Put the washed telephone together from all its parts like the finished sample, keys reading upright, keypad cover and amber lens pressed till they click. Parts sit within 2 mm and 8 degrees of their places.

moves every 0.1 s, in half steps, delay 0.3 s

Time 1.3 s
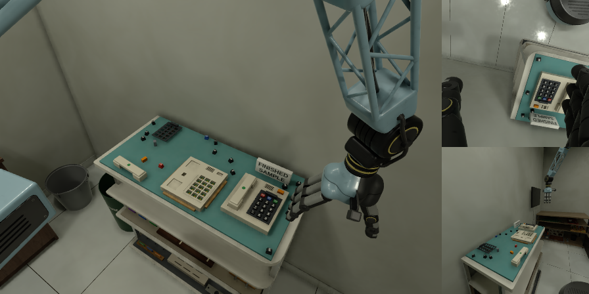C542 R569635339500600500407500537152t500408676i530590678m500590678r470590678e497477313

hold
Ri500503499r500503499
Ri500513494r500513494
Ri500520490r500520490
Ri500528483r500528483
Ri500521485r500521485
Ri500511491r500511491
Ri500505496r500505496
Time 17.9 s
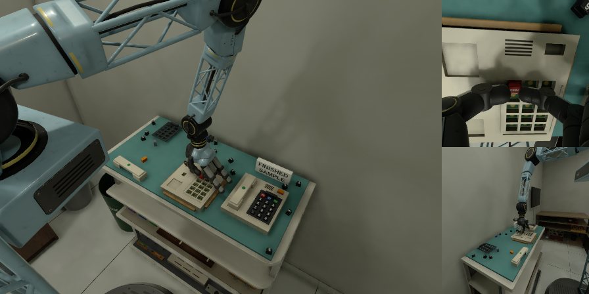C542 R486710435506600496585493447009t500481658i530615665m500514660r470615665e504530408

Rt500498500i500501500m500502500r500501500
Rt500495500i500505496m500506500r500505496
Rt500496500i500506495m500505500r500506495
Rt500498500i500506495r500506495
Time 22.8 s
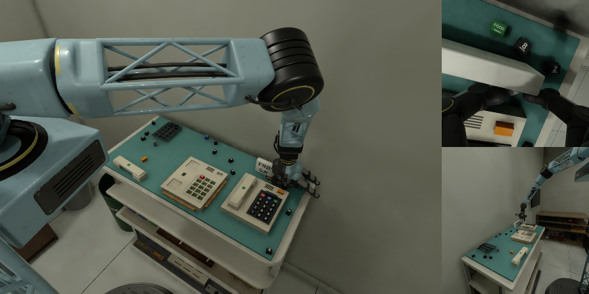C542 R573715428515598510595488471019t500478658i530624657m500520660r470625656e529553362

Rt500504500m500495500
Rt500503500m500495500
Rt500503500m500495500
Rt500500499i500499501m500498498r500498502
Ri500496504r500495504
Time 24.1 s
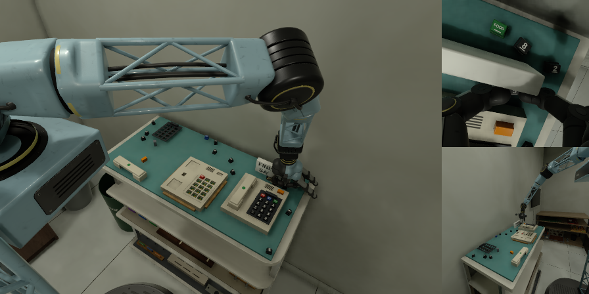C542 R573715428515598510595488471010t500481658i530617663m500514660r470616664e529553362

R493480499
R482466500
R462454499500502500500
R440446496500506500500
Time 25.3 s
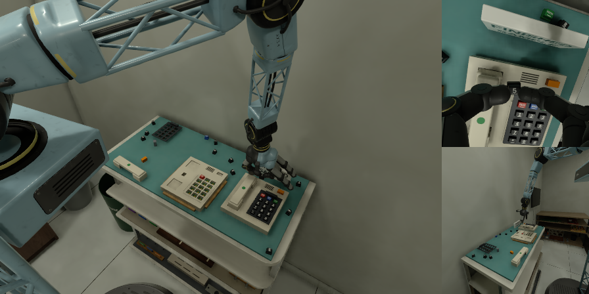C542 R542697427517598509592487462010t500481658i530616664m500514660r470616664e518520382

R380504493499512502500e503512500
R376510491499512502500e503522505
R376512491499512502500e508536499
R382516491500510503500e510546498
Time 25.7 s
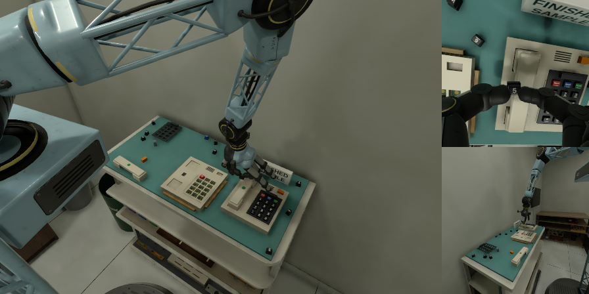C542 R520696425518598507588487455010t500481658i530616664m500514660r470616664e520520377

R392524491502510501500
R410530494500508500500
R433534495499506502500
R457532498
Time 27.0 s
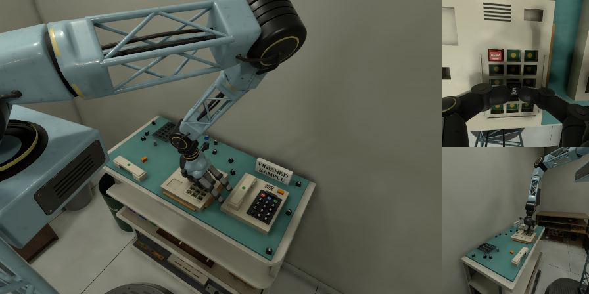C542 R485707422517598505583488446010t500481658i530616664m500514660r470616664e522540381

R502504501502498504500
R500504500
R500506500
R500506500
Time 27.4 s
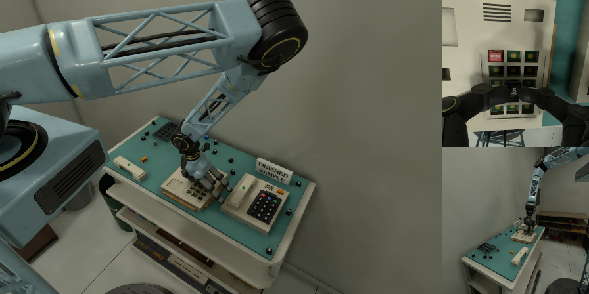C542 R485708422515599506583491446010t500481658i530616664m500514660r470616664e522540380

R500506500
hold
hold
hold
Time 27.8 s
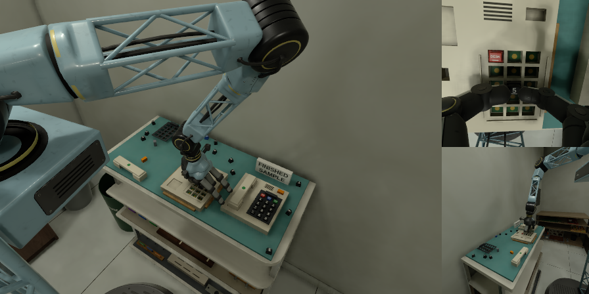C542 R485709422514599506584491446010t500481658i530616664m500514660r470616664e522541380

Rt500501500
Rt500500501m500499500
Rt500499500m500501500
hold
Rt500498500i500501499m500504500r500502499
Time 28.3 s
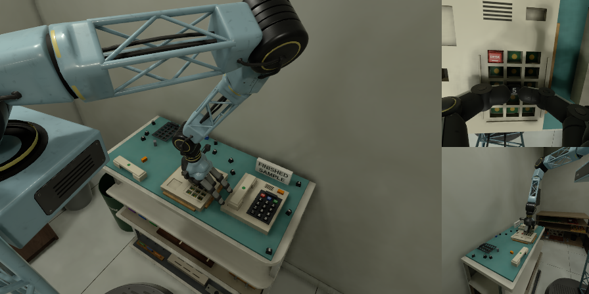C542 R485709422514599506584491446009t500481658i530616664m500514660r470616664e522542380

Rt500496500i500505497m500506500r500505496
Rt500498500i500506495r500506495
Ri500506495m500503500r500505495
Rr500504497
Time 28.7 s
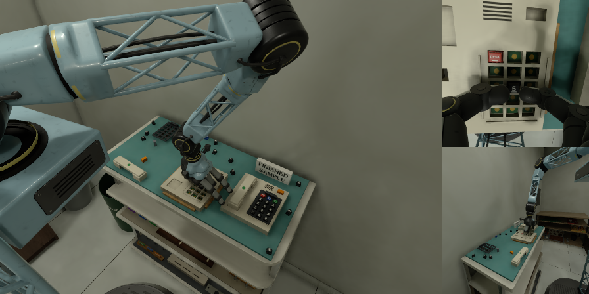C542 R485709422514599506584491446015t500479658i530618662m500517660r470618662e522542380

Ri500503498r500503498
hold
R500496500
R504488501500502500500e502490494
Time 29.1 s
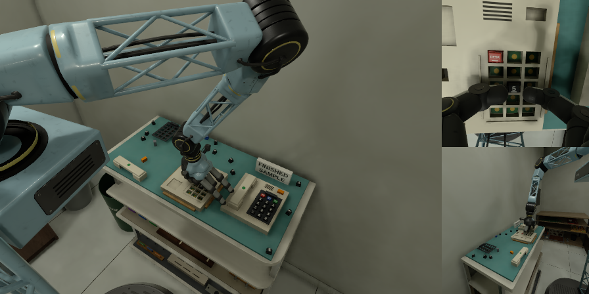C542 R485709422514599506584491446019t500478658i530624657m500520660r470625657e522542380

R510478501500504500500e502480491
R527470502500508500500e503464487
R550462503500512500500e503454481
R579460507500520500500
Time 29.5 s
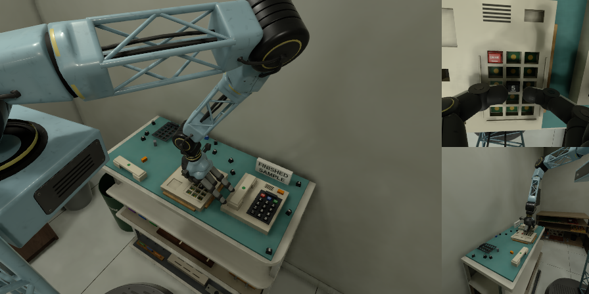C542 R486707423514599506583491445019t500478658i530625657m500520660r470625657e523539379

R601468508502526501500
R621476512502530501500e500458482
R631482512500532500500e501470483
R634484512500534500500e502482486
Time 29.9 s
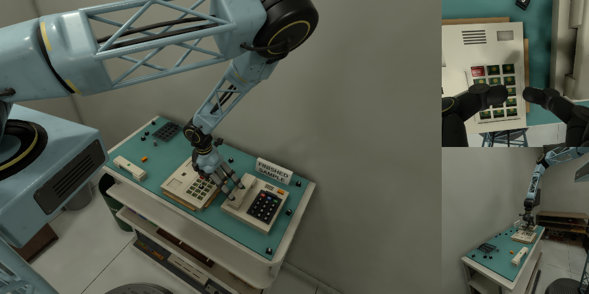C542 R501700424515599505575492434019t500478658i530625657m500520660r470625657e523529374

R636486511500534500500e506494481
R634486512502534501500e511508472
R634486512503534500500e516520463
R636488511501534498500e517534465
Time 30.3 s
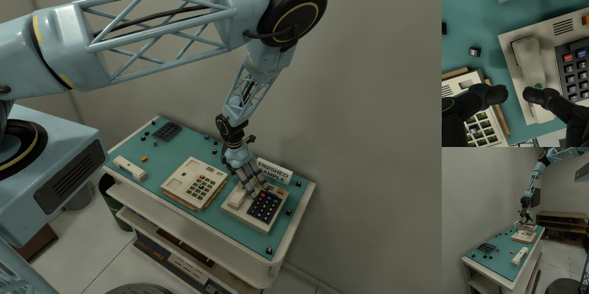C542 R529696426515599501557492418019t500478658i530625657m500520660r470625657e524525371

R636488511501534498500
R631494510501532498500
R627502511501532498500
R614518511501528498500
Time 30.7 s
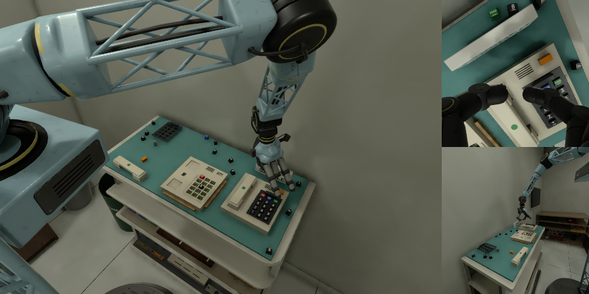C542 R557694428514599498535493407019t500478658i530625657m500520660r470625657e527532363

R598538508501524498500
R571554506500518497500
R544562504501512496500
R523556504501506496500
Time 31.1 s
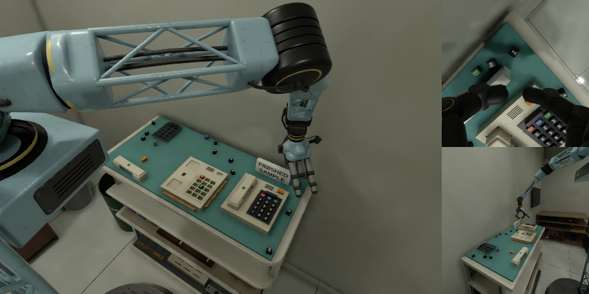C542 R581697430513599496515494401019t500478658i530625657m500520660r470625657e529548362

R509542502
R502524501
R499512502
hold
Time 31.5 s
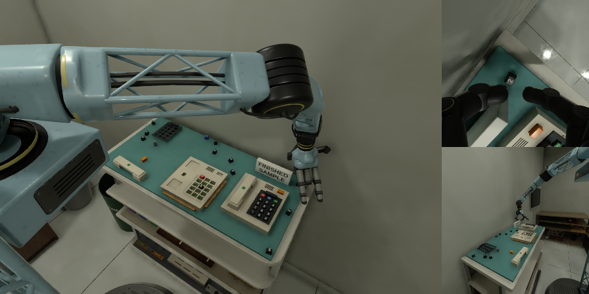C542 R588708431513599495509494401019t500478658i530625657m500520660r470625657e527562365

hold
hold
hold
R499508504
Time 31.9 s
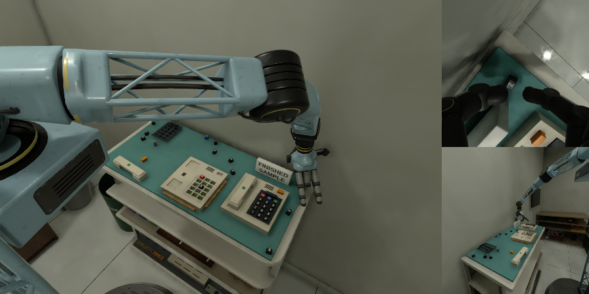C542 R588710431514599495509494401019t500478658i530625657m500520660r470625657e527563366

R499518507
R498524506
R500522503
R500516500
R501508498
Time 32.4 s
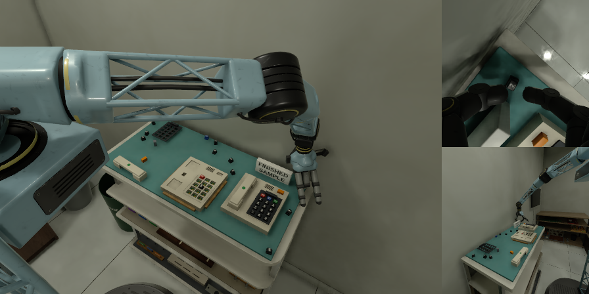C542 R588712432514599495509494401019t500478658i530625657m500520660r470625657e526566367

R500502500
R498502499
hold
hold
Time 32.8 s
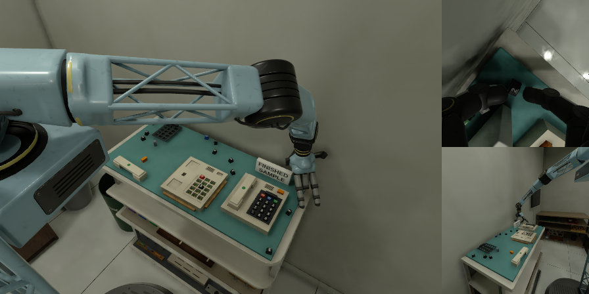C542 R588715432514599495509494401019t500478658i530625657m500520660r470625657e525569367

Rt500502500m500498500
Rt500505500m500495500
Rm500495500
Rt500504500m500494500
Rt500503500m500494500
Rt500503500m500494500
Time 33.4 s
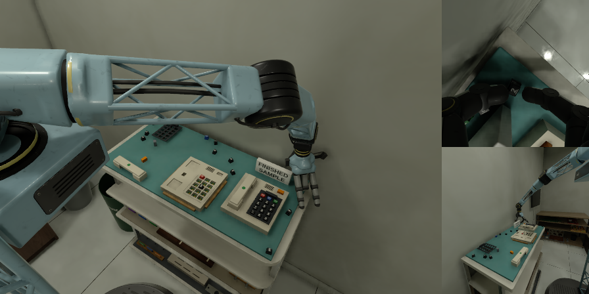C542 R588715432514599495509494401013t500481658i530625657m500517660r470625657e525569367

Rt500499500m500499499
Rt500500499i500498501m500498498r500498501
Ri500497503r500497503
Rt500502499i500496504m500497499r500497503
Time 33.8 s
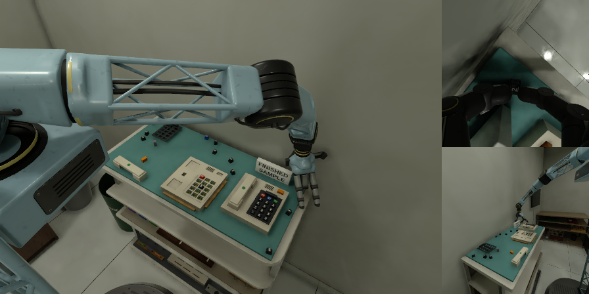C542 R588715432514599495509494401006t500483659i530625657m500513661r470625657e525569367

Ri500494505r500494505
Ri500498502r500497502
hold
Ri500503497m500498499
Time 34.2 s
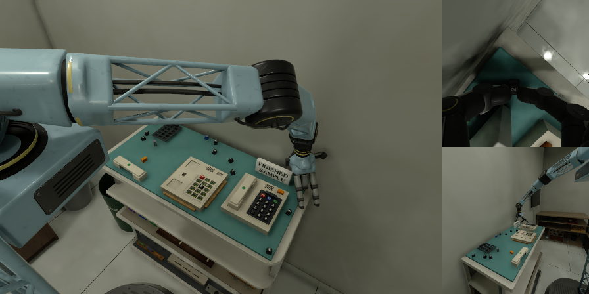C542 R588715432514599495509494401006t500483658i530622660m500512660r470622660e525569367

R500498500
R500492500
R499480502
R497464500
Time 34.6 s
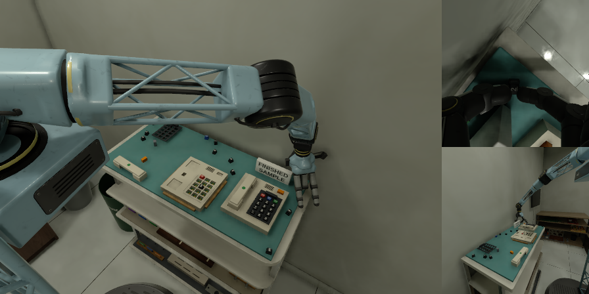C542 R588715432514599495509494401006t500483658i530617664m500512660r470614666e525569367

R490442499500502500500
R477426499500504500500
R459416499500508500500
R438422499499512502500
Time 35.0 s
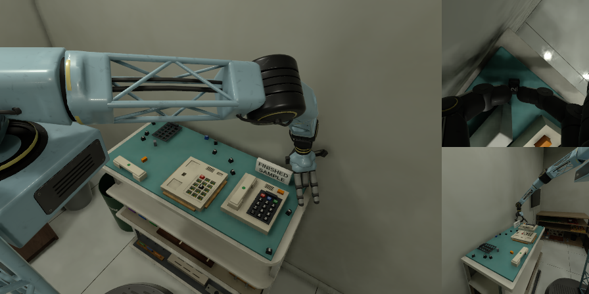C542 R588710432514599495509494401006t500483658i530614666m500512660r470614666e527561366

R413444497499516502500
R393468496500520503500e490420521
R378490495500522503500
R372504496499522502500
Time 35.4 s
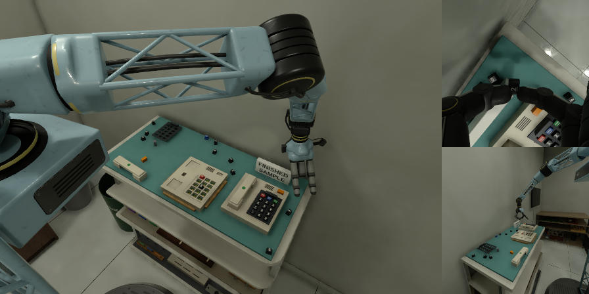C542 R578694432515599494502494400006t500483658i530614666m500512660r470614666e528540364

R368514495497524503500
R368516495497524503500
R369518493499524502500
R370520495499524502500
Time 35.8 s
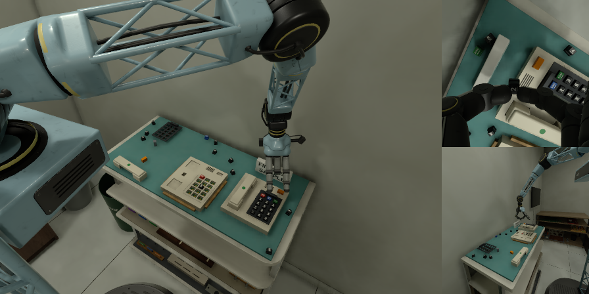C542 R553692430514599493486495401006t500483658i530614666m500512660r470614666e523527373

R369524496500524503500
R370528495500524503500
R373530494499524502500
R378532495499522502500
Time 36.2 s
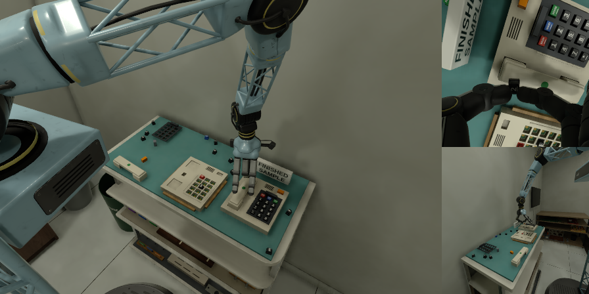C542 R526696429512599490469494405006t500483658i530614666m500512660r470614666e516523387

R392532494499520502500e474526549
R407530495499518502500e482532537
R436524495499514502500
R460516497499508502500
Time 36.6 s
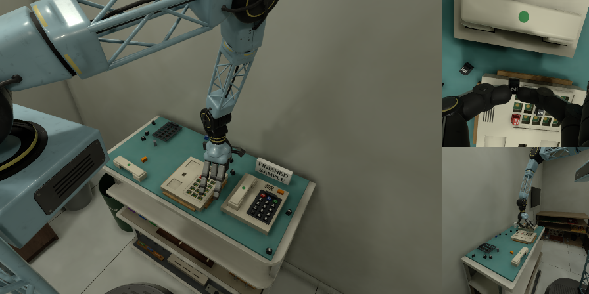C542 R500703428510599489454495411006t500483658i530614666m500512660r470614666e509525400

R480510499
R493504499
hold
hold
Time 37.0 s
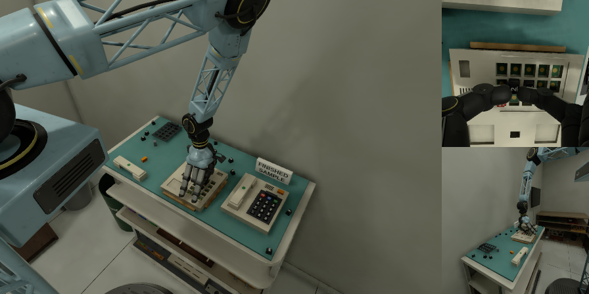C542 R487707427508599487446494416006t500483658i530614666m500512660r470614666e507530404

R499502502501500498500
R499504502
R500504500501500498500
R502502501
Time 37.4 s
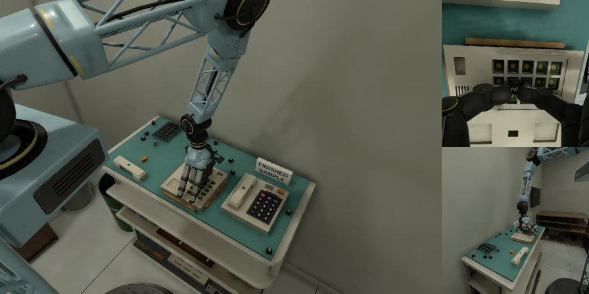C542 R487707427508599487446494416006t500483658i530614666m500512660r470614666e507530404

R500504500501498498500
R500506500
R500506500
R500506500
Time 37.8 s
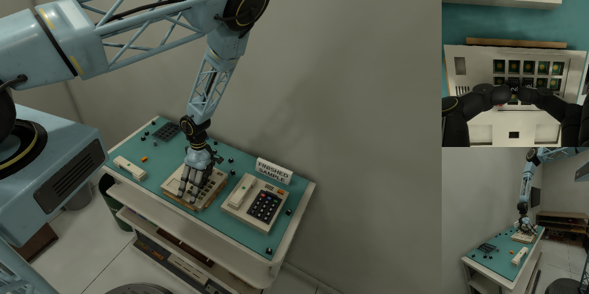C542 R487708428509599488447495416006t500483658i530614666m500512660r470614666e507531405

hold
hold
hold
Rt500501500i500503498m500499500r500503498
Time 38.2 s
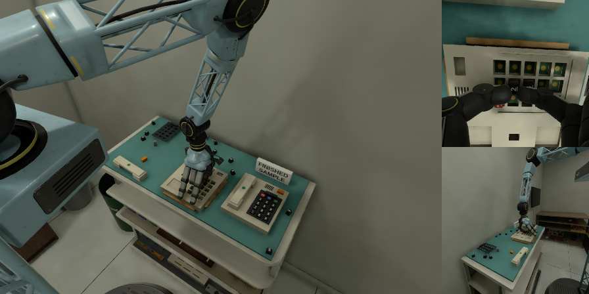C542 R487710427510599488447495415006t500483658i530614666m500512660r470614666e507532405

Rt500499500i500501500m500499500r500501500
Rm500501500
hold
Rt500497500i500503498m500505500r500503498
Rt500496500i500507495m500506500r500507495
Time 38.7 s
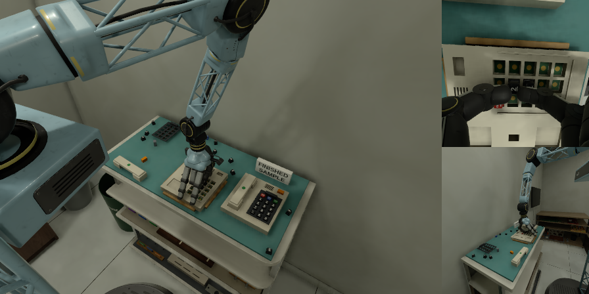C542 R487710427510599488447495415006t500483658i530614666m500512660r470614666e507532405

Rt500498500i500508494r500508494
Ri500506495r500506495
Ri500504496r500504496
Ri500503497r500503497
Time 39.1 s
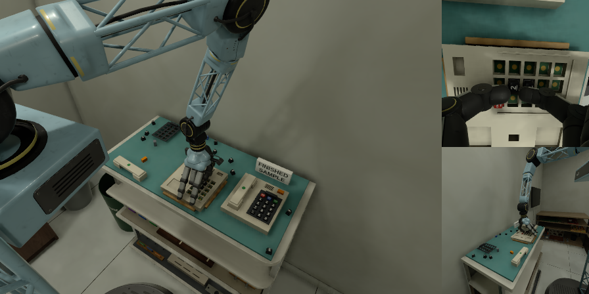C542 R487710427510599488447495415013t500480658i530619662m500517660r470619662e507532405

hold
R502498501
R509496505502502504500
R519492511503502508500
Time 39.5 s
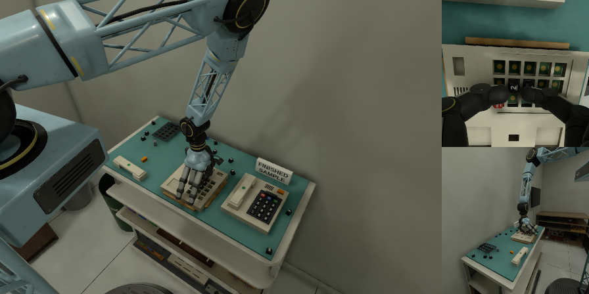C542 R487710427510599488447495415015t500480658i530624658m500518660r470624658e507532405

R536492520505502512500
R553492530507502516500
R561494536509500521500
R567498539510500522500
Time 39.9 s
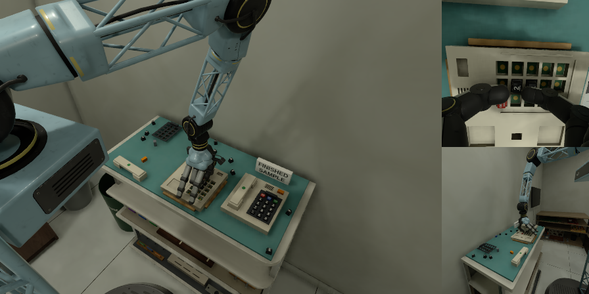C542 R490709429506599490447495416015t500480658i530624657m500518660r470624657e509531401

R571502540510502525500
R573502541510502525500
R573504541513502524500
R568506540512500523500
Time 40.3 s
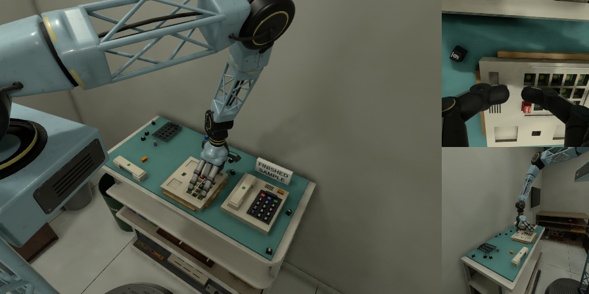C542 R502708437491600495447491416015t500480658i530624657m500518660r470625657e522540381

R552506529508500518500
R531506519507500511500
R513506509505502504500
R505502504
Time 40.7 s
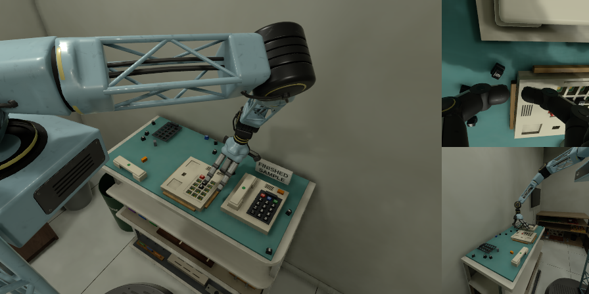C542 R516709446473596502448487416015t500480658i530624657m500518660r470625657e528558365

hold
hold
hold
hold
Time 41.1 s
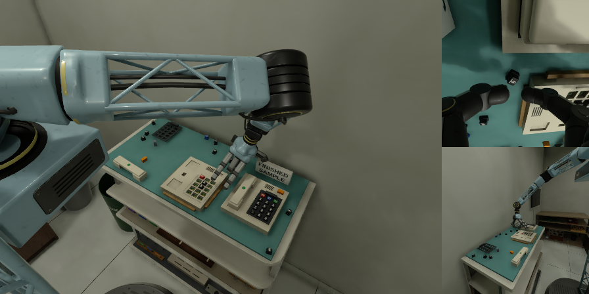C542 R519709447470595504448488416015t500480658i530624657m500518660r470625657e528561363

R498510499500498500500t500498500m500502500
R497520500
R497526500
R502522501
R500516500
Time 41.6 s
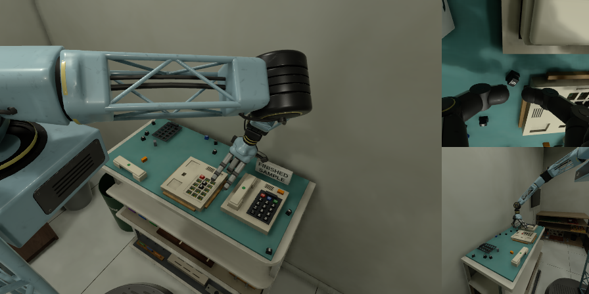C542 R518712447470595504448487415017t500478658i530624657m500519660r470625657e527563363

R497510500
R500504500
hold
R500500500
